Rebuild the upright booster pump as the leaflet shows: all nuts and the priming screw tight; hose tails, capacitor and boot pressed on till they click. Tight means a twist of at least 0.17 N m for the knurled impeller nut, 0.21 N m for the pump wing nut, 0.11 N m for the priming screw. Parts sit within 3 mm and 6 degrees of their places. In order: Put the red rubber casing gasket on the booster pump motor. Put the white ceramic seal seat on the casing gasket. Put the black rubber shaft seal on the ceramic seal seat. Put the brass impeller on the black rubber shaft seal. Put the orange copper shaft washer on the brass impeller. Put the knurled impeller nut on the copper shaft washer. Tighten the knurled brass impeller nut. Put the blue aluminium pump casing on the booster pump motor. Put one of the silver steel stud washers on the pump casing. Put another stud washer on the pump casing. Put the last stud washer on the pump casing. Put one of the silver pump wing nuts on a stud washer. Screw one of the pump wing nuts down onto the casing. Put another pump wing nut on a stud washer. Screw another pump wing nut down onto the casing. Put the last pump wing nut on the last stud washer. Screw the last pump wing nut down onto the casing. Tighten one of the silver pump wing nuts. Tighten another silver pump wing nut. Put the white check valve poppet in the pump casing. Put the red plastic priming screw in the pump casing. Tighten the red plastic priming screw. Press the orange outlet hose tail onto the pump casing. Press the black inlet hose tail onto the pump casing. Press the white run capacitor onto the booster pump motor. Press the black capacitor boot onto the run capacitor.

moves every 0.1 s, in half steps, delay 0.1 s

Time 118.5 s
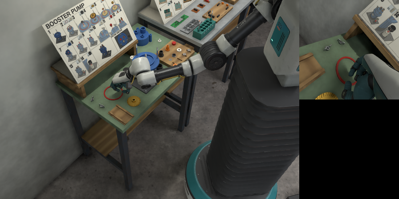C551 R464773485500600500406500533006t518531605i518562607m506543573r490540566l479539559e565707478

hold
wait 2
R502494499
hold
hold
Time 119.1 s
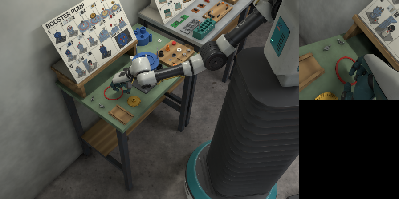C551 R464773485500600500406500533010t518529606i518564608m506543574r490540566l478539560e565707478

hold
R504500498
R505514502500498500500
R505528506
R506534508
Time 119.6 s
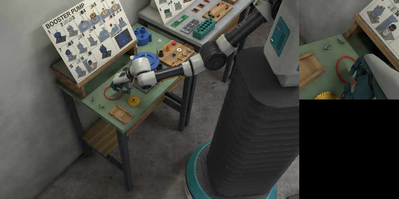C551 R464775485500600500405500532010t518529606i518564608m506543574r490540566l478539560e565708478

R505530504
R504518503
R502506499
hold
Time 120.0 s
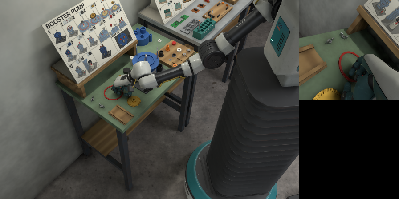C551 R465781486500600500405500532010t518529606i518564608m506543574r490540566l478539560e564706479

hold
Rt500505500i501495500
R502496499
Ri501495500
Rt500502500i500495500
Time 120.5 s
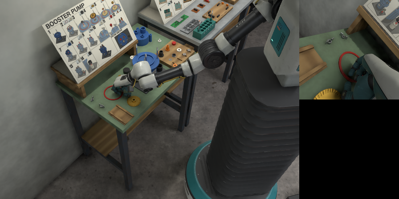C551 R465781486500600500405500532005t518532606i518561608m506543574r490540566l478539560e563706479

Ri500495500
Rt500502500i500494500
Rt500503500i501494499
Rt500503500
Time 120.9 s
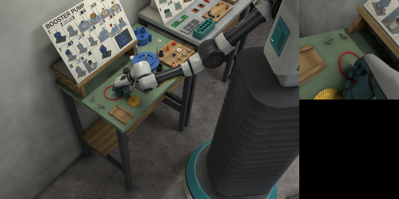C551 R465781486500600500405500532000t518535606i519555609m506543574r490540566l478539560e563706479

Rt500503500
Rt500503500i500499500
Rt500504500
Rt500505500
